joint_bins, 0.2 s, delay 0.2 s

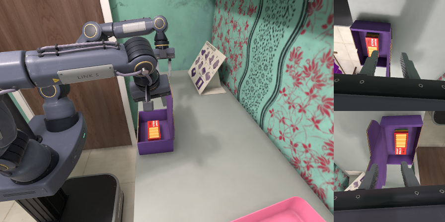R joints 3 29 17 69 -3 75 -82, 554 -136 1074, 13 45 -88, -99 0 -14, 45. L joints 0 46 13 43 -11 92 -81, 610 165 1046, 0 -32 -95, 100 0 0, 44. Torso joints 455. Base. Camera 550 -642 1402, 6 81 -58, 99 -11 -4

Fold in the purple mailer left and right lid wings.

124 136 128 113 126 134 129 104 128 127 128 129 128 127 128 102 128 128 128 128
